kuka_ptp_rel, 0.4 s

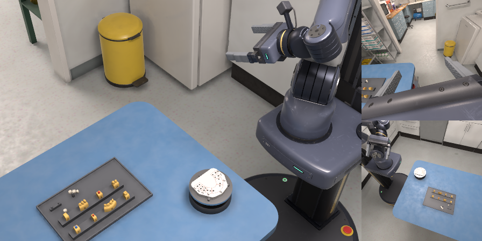R joints -28 -26 128 -61 101 -79, 213 -134 309, 15 -89 -43, -97 -22 11, 110. Torso joints 513. Base. Camera 985 540 1061, -45 -54 -72, -77 64 0

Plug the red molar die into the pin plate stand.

PTP_REL {A1 3.97, A2 3.80, A3 2.99, A4 -8.84, A5 -13.98, A6 2.70}
GRIP(64.8)
